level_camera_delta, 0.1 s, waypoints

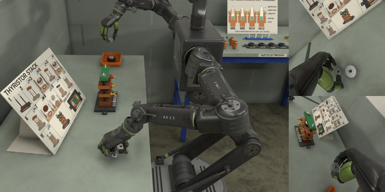R -174 529 1492, -5 100 5, -79 -1 -61, 25, tips 15 26 125, 21 66 126, 4 65 126, -12 59 122, -27 61 110. L -100 744 816, 0 100 0, 100 0 3, 19, tips 17 -23 106, 17 -71 108, 6 -43 75, -10 -40 66, -22 -39 60. Base. Camera 755, 1 51 86, 100 -2 0

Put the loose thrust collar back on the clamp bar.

R500500500500501500485t503529490i499478492m501493497r500501500l499501500 L500510500500499500501t500500500i500500500m500500500r500500500l500500500 B500500500
